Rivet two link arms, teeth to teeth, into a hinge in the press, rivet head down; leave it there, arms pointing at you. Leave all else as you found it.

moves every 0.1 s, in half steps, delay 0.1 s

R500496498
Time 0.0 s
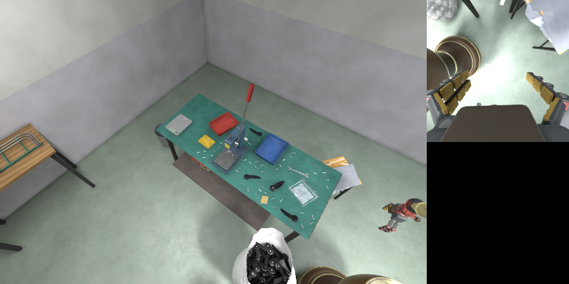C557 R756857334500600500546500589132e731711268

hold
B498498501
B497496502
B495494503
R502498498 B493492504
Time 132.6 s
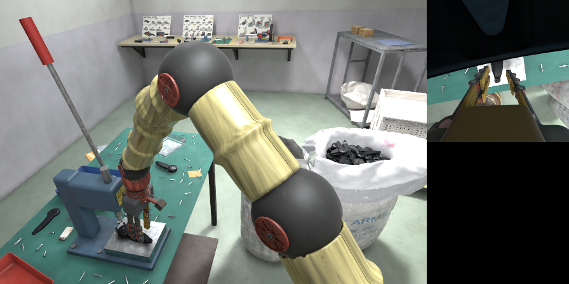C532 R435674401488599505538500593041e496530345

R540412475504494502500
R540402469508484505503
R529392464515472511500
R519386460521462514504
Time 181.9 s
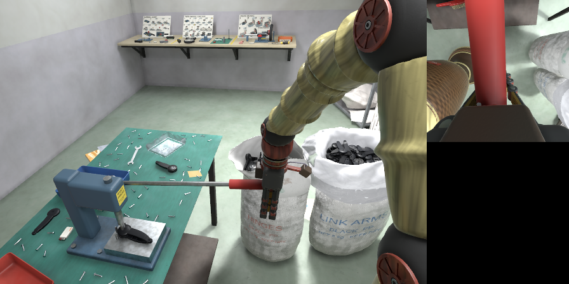C532 R536649396498600503523497597017e549510318

hold
hold
hold
hold
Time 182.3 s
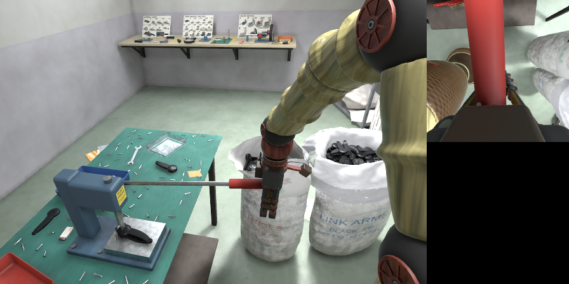C532 R536648396498600504523496597017e549510317

R517622489492500499500
R528696478488500497500
R502506504500500500500
hold
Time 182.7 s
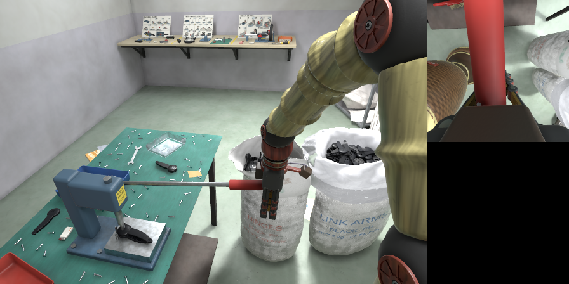C532 R536649396499600505523496597017e549510318

hold
hold
hold
R517622485488500499500
R526696472482498499500
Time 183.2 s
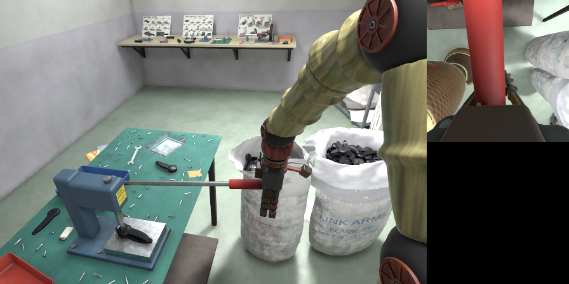C532 R536649397499600507523494597017e549510316

R502506504500500500500
hold
hold
hold
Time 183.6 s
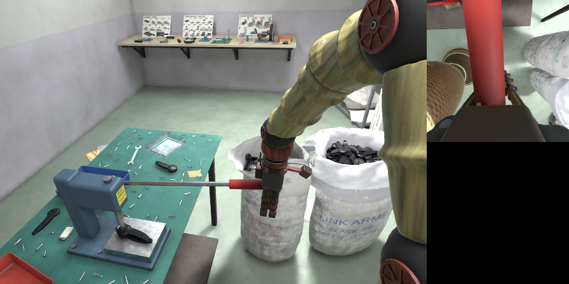C532 R536649397499600509523492597017e549510316

hold
R515616485488500501500
R526700470480498500500
R502506504500500500500
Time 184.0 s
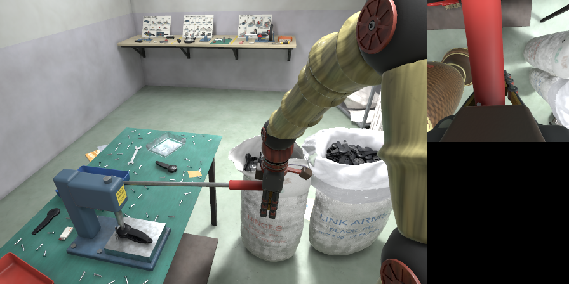C532 R536649397499600509523492597017e549510317

hold
hold
hold
hold
R515616483486500501500
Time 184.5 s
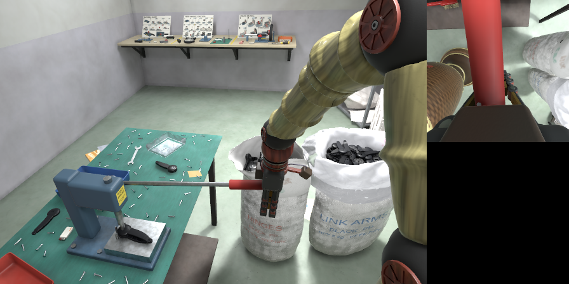C532 R536649398499599510523490597017e549510315

R525700466476498500500
R502506504500500500500
hold
hold
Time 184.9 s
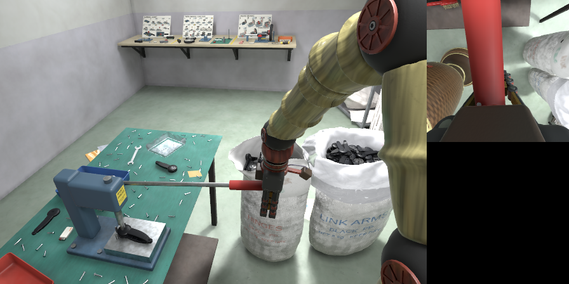C532 R536649398499599511523490597017e549510316

hold
hold
R501510484484500501500
R498510470474498500500
